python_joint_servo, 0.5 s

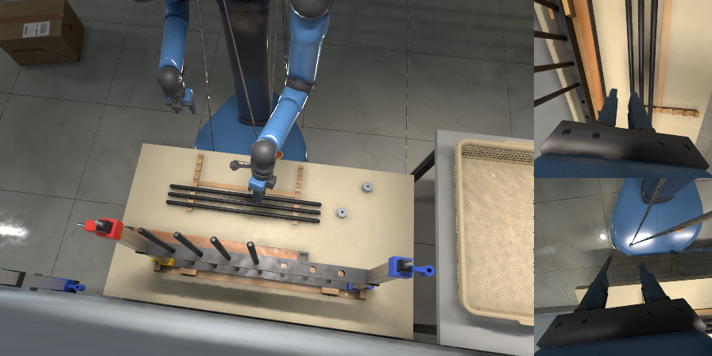R joints -5 -47 135 0 -92 0, 140 -209 737, -7 0 -100, -8 100 1, 54. L joints -15 -4 116 -1 -95 89, 455 122 790, 29 -6 -96, -92 26 -30, 22. Torso joints 619. Base. Camera 820 217 2010, -33 -6 -94, -13 99 -2
right.servo_j([-0.086, -0.823, 2.354, 0.005, -1.598, 0.004])
right.gripper.move(0.054)
left.servo_j([-0.255, -0.069, 2.022, -0.018, -1.653, 1.548])
left.gripper.move(0.022)
torso.move(0.619)
base.move(0.000, 0.000, 0.000)

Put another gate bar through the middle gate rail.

left.servo_j([-0.159, -0.040, 1.923, 0.273, -1.816, 1.795])
